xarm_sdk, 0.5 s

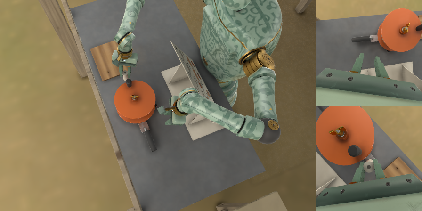R 600 -21 147, 18 30 -94, 87 -50 1, 25. L 508 283 222, 32 -12 -94, -34 -94 0, 32. Base. Camera 695 584 1276, -15 -33 -93, -93 37 2
right.set_servo_cartesian([600.3, -21.3, 147.4, 179.4, -20.5, 60.1])
right.set_gripper_position(196)
left.set_servo_cartesian([507.7, 283.2, 222.1, 179.9, -19.9, -19.8])
left.set_gripper_position(247)
base.move(0.0, 0.0, 0.0)

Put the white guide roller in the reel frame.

right.set_servo_cartesian([599.9, -20.9, 99.1, 179.6, -20.4, 60.0])
right.set_gripper_position(11)
left.set_servo_cartesian([507.6, 283.2, 222.0, 179.9, -19.9, -19.8])
base.move(0.1, -0.1, 0.0)
